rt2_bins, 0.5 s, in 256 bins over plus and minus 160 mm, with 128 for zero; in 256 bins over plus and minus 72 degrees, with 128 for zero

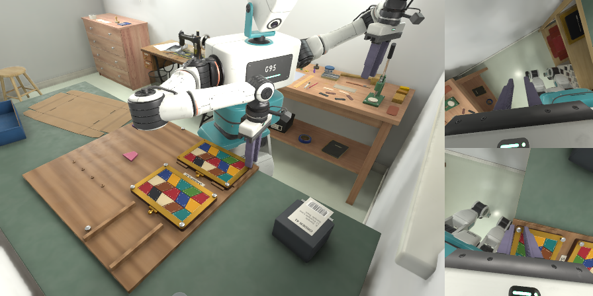R 308 -174 43, 0 -1 -100, 43 -90 1, 26. L 329 301 261, 0 0 -100, 0 -100 0, 29. Base. Camera 817 -608 602, -67 42 -61, 52 86 2

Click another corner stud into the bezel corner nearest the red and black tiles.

0 151 97 151 128 128 130 198 128 128 128 128 128 128 197 128 128 128
